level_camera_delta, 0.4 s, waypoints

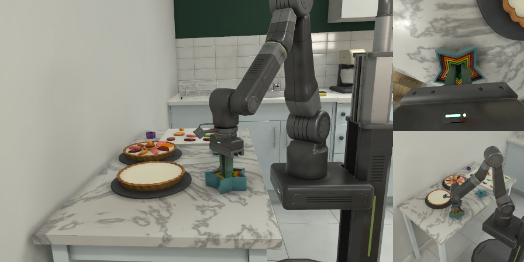R 78 346 879, 0 100 0, -52 0 86, 12. Base. Camera 381, -1 23 97, 100 4 0

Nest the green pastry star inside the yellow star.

R500501500500500500496 B500500500
